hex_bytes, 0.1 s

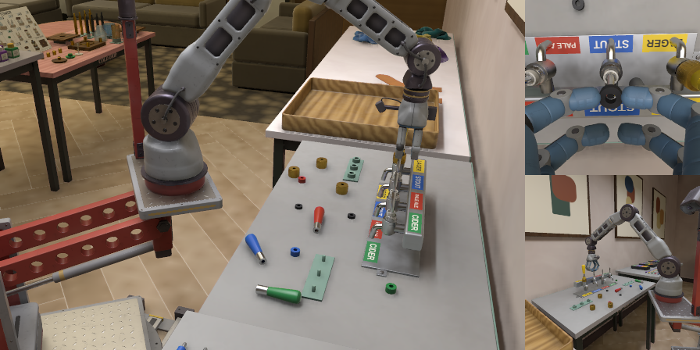R 371 533 1187, 0 100 0, 28 0 96, 16, tips 18 -17 131, 18 15 131, -18 12 129, -18 -11 130. Base. Camera 700, 1 45 89, 100 -2 0

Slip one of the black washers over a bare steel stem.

805801849800800800FC8800800800800800800800800800800800800800800800
